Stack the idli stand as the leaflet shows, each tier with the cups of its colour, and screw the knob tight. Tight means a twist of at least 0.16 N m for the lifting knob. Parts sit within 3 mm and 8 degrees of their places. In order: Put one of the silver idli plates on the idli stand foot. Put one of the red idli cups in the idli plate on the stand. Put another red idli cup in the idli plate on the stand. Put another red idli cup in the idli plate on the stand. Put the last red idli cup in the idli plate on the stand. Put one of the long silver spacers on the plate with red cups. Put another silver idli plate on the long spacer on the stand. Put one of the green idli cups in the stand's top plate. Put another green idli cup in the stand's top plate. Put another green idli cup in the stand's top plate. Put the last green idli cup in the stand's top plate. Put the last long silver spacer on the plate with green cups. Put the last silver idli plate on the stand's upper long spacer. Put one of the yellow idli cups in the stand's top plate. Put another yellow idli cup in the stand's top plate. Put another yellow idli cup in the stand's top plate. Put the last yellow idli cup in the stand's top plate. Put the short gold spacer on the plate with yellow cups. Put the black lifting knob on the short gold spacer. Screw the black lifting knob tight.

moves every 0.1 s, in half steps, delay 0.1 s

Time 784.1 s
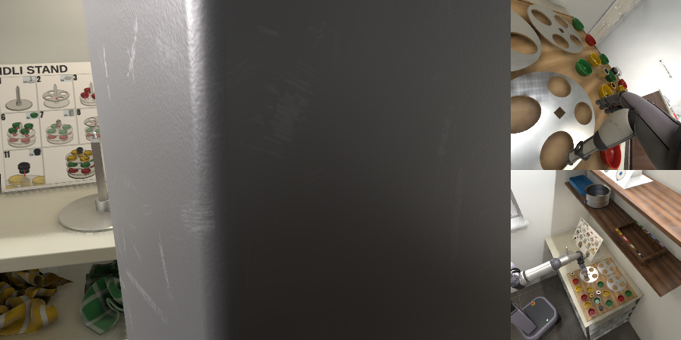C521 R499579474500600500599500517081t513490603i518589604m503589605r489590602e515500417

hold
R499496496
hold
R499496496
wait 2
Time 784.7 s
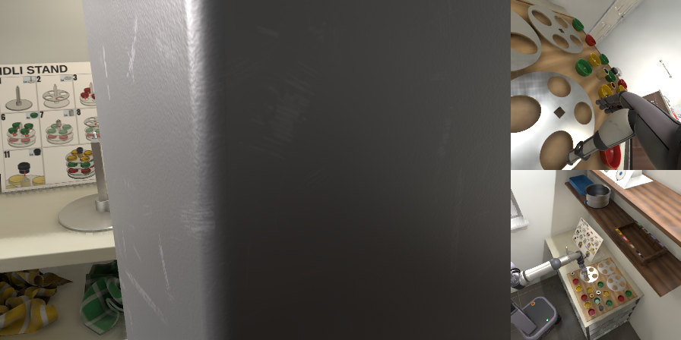C521 R499579474500600500598500517081t513490603i518589604m503589605r489590602e516499417

Rm500499500
Ri498500500m500487500r500493501
Ri497500500m500460488r500468497
Ri496500500m501454471r501447475
Ri497500500m502466461r502456458
Rm502486470r501479463
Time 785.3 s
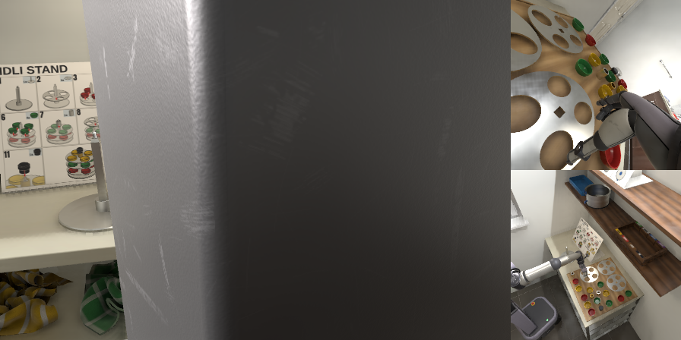C521 R499579474500600500598500517068t513490603i515589604m504551593r490554597e516499417

Rr501496480
hold
Rr500500495
R498510498t500507501i500493501
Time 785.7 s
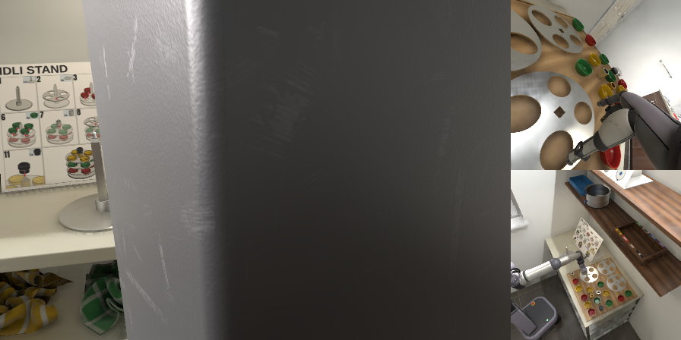C521 R498579474500600500598500517061t513490603i513589604m505537563r491533559e516499417

R498536498t500511498i500489497
R498556498t500512494i500486490
R500566498t500512488i500488487
R500558498t500511489i500490491
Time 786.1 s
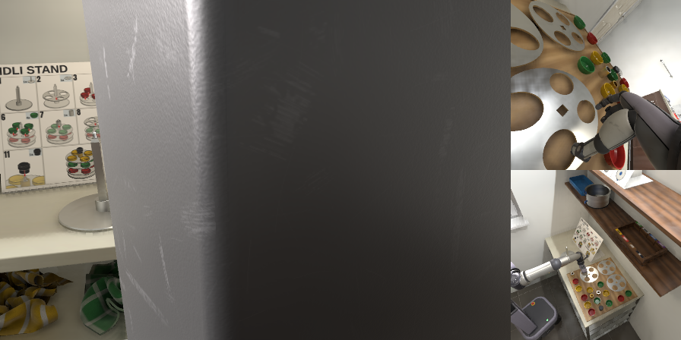C521 R498584474500600500599500517043t513501602i513576601m506537563r491534556e514502417

R500546498t500505497i500499500
R500532498t500508499i501493498m500500498r500500498
Rt500502498i500498499m499500500r501500500
Rt500500497i500499498
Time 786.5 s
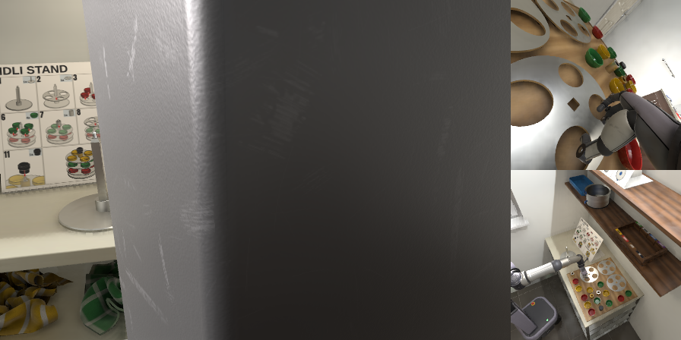C521 R499592474500600500598500517028t513511594i513567594m506537562r491534555e512509417

Rt500500498m500500501r500500501
hold
hold
Ri500499500
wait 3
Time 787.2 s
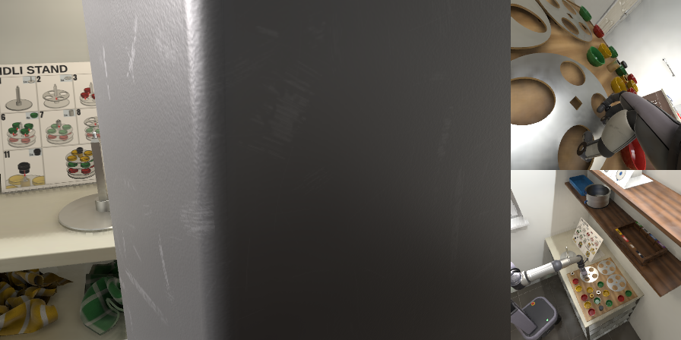C521 R499593474500600500598500517025t513513591i513565592m505537563r492534556e512509417

R499498496500502502500t501504500i501495500
hold
Ri500495500
Rt500502500i500495500
Rt500502500i500495500
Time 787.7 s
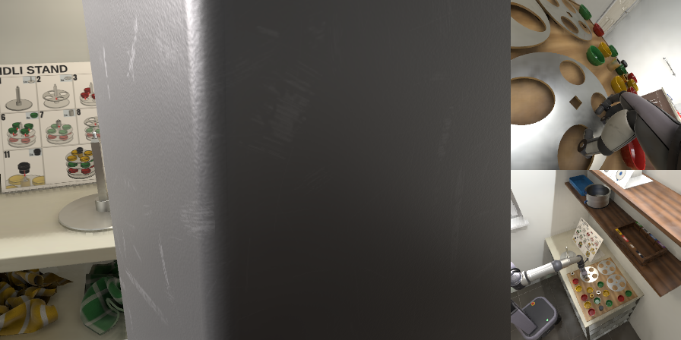C521 R499593474499600500599501517019t514517591i514560592m505537563r492534556e512509417

Rt500502500i501495500
Rt500504500i500499500
Rt501504500i500501500
Rt500505498i501493497m500500499r500500499
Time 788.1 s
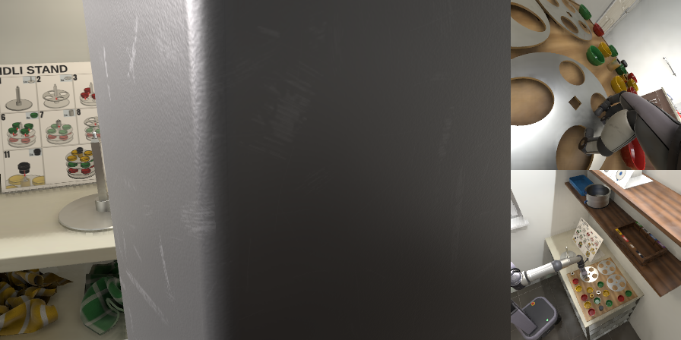C521 R498593474499600500599501516015t514519591i514556592m505537563r492534556e513509417

Rt501512495i503485493m500500497r500500498
Rt502519491i504479488r500500497
Rm500500497
Rt501521490i503479488m500500497r500500498
Rr500500498
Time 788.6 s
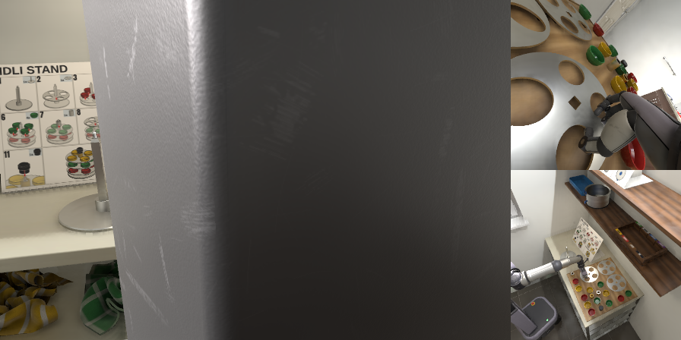C521 R499593474499600500599501516014t515520591i516556592m505537559r492534553e513509417

Rm500500497r500500498
hold
Ri503479487m500500498r500500498
Rm500500498r500501498
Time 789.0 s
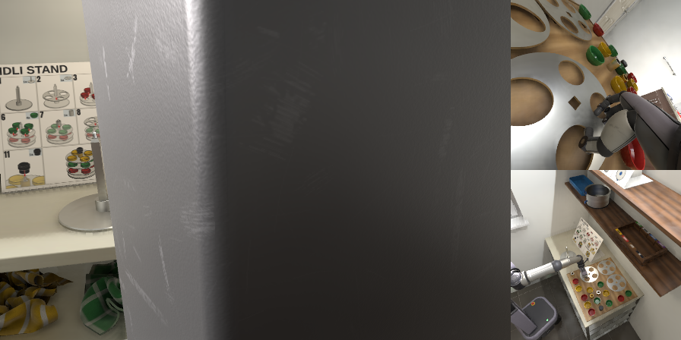C521 R499593474499600500599501516014t515520592i516556593m505537556r492534551e513509417

Rm500500498r500499505
Rt502521489r500500507
Rr499500507
Rr499501508
Rr499502508
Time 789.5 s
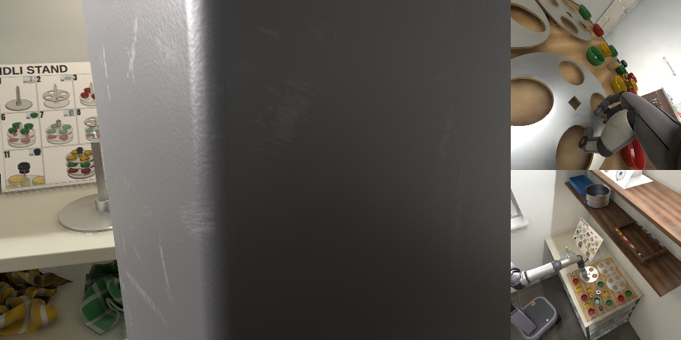C521 R498593474499600500599501516014t515520592i515556593m505537554r491533556e513509417

Rr500502508
Rr500503508
Rr500504508
Rr500504507
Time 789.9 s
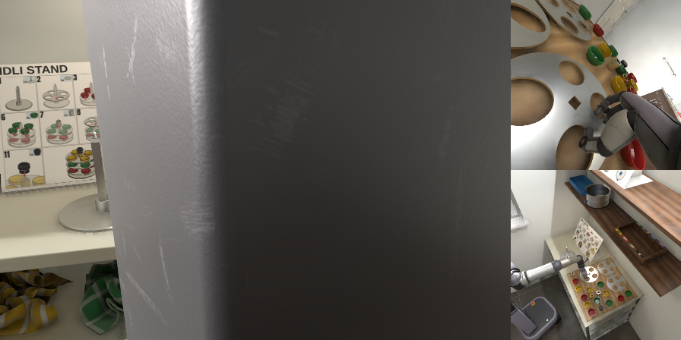C521 R498593474499600500599501517014t515520592i515556593m505537554r491535566e513509417

hold
hold
Rr501494500
hold
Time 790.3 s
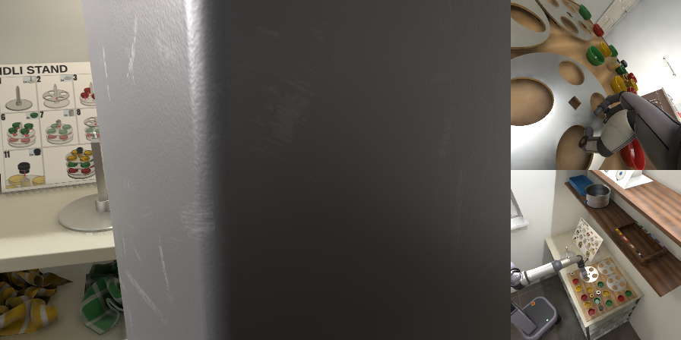C521 R498593474499600500599501517014t515520592i515556593m505537554r491539573e513509417

Rr501494500
Rr500494500
Rr500496501
Rr500497502
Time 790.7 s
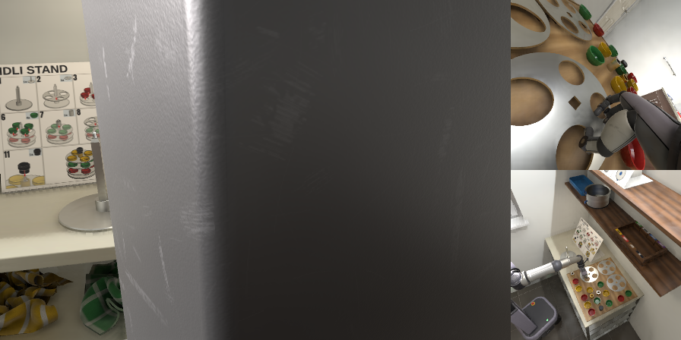C521 R498593474499600500599501517014t515520592i515556593m505537554r492532573e513509417

hold
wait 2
R500496498508500500500
R499492496514500501500
R501488496522500503500
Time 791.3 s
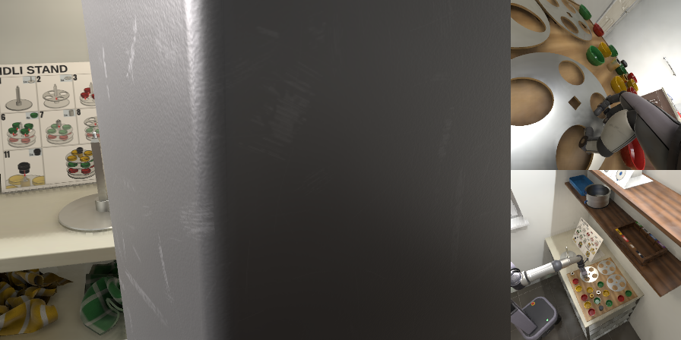C521 R498593474499600500599501517014t515520592i515556593m505537554r492529575e513509417

R499484494522500505500
R501472494518500504500
R499462496
R499454496
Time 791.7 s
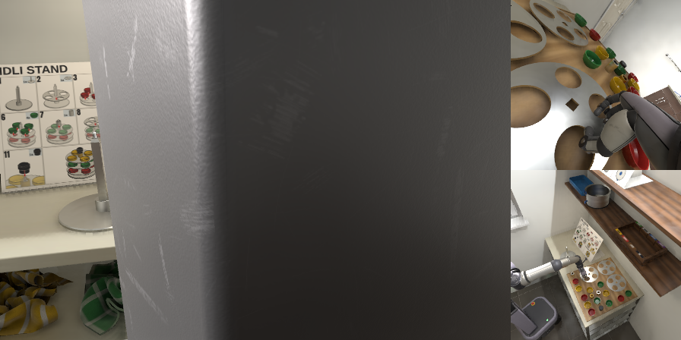C521 R498591474497599511599501517014t515520592i515556593m505537554r492529575e515504417

R498450498
R500448498
R500450498r500501505
R500462498
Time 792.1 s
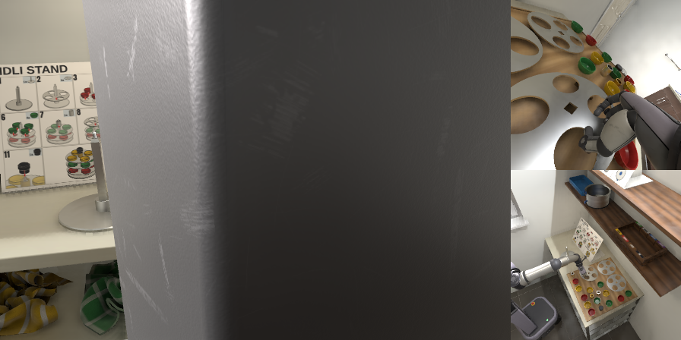C521 R498584474497599513599501517013t515520592i515555593m505537554r492528575e517498417

R498476498r500502506
Rr500503506
Rr500504507
Rr499505507
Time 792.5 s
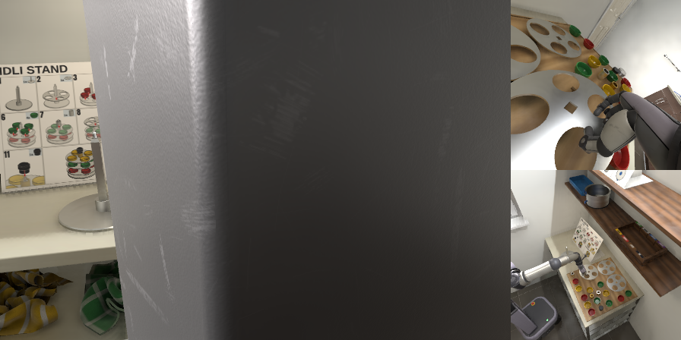C521 R499580474497599513599501517013t515521592i515556593m505537554r492528580e518495416

hold
hold
R486468491502490500500
R470442486504480501500
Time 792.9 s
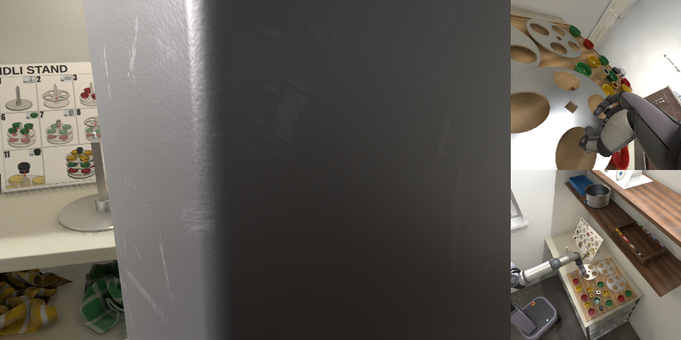C521 R498580474497599513599501517013t515521592i515556593m505537554r492531584e518495416

R448418475504462501500
R431414467506450501500e505424475
R418418462505438503500
R411426459505432503500
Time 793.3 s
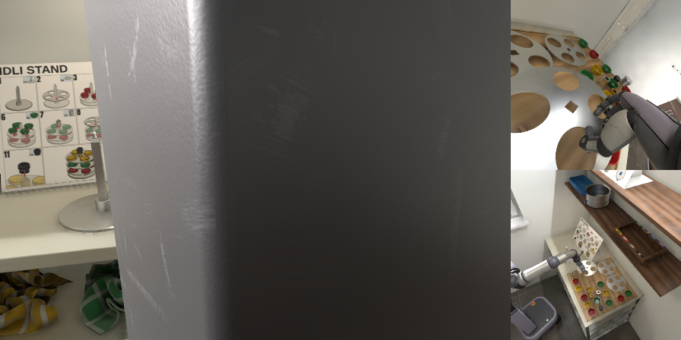C521 R492570471494599514594501533013t515521592i515556593m505537554r492531584e520487414

R405432456505428503500
R403436455505428503500
R399440454505426505500
R397444454503426505500
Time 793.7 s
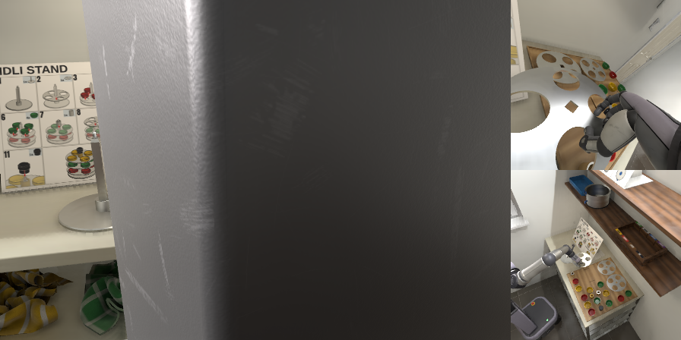C521 R477559465487598513575501566013t515521592i515556593m505537554r492531584e520477410

R396448452503424507500
R396452452503422507500
R394458449503420507500
R392466449500420508500
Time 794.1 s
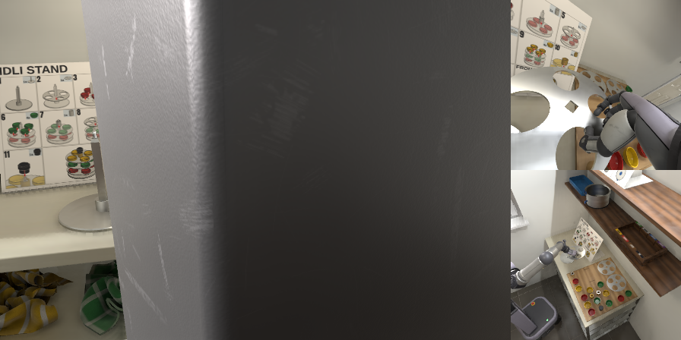C521 R460551458480598508541501591013t515521592i515556593m505537554r492531585e521472407

R390480448500420508500
R394496451498424508500
R414522460501438506500
R439540471499456506500
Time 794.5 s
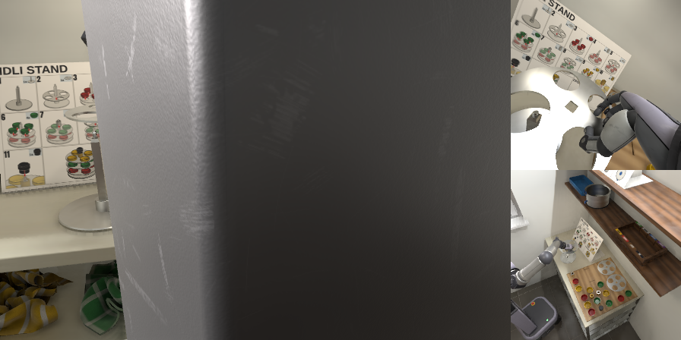C521 R443547449475597498498502600013t515521592i515556593m505537554r492531585e520472407

R467538483499474504500
hold
hold
R499500496
